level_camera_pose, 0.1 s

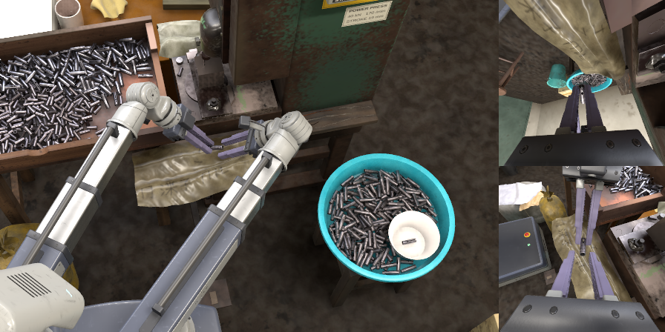R 10 1591 823, -67 73 14, 20 0 98, 28. L -34 1598 834, 63 77 -14, 21 0 98, 11. Camera 2331, 4 90 44, 100 -4 0
R503898456433573514520500598028 L492900458563577486521500598011

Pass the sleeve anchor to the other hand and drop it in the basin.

R499898457433573514520500598028 L492900458563576486521500598000
